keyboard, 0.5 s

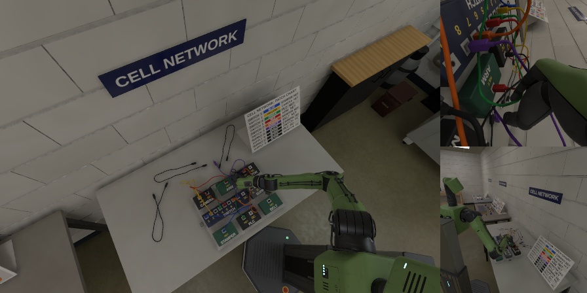R 115 1166 344, -39 68 62, -89 -11 -44, 11, tips 15 29 124, 15 65 125, 6 44 74, -10 40 66. Base. Camera 2116, 2 91 42, 100 -2 0

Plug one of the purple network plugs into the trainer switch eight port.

> d26 r5 s39 q3 l3 x1 thumb 0 1 0 index 0 -1 0
